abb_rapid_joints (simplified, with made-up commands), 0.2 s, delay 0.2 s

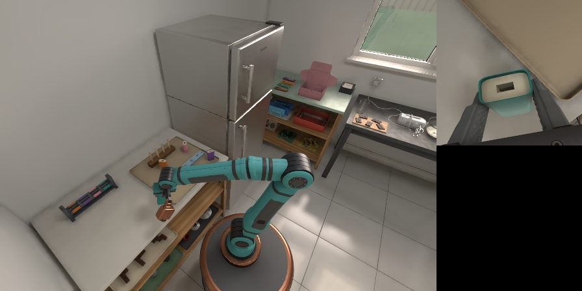R joints -46 -21 128 -13 51 -109, 406 298 890, 40 15 -91, -27 -92 -27, 49. Base. Camera -299 444 1835, 59 -45 -67, -60 -80 0
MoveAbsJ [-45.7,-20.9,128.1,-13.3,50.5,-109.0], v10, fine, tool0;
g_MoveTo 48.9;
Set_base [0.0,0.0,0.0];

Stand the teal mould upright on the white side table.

MoveAbsJ [-55.1,-20.8,130.7,-36.3,48.1,-100.2], v500, fine, tool0;
g_MoveTo 43.5;
Set_base [-0.1,-0.2,0.0];
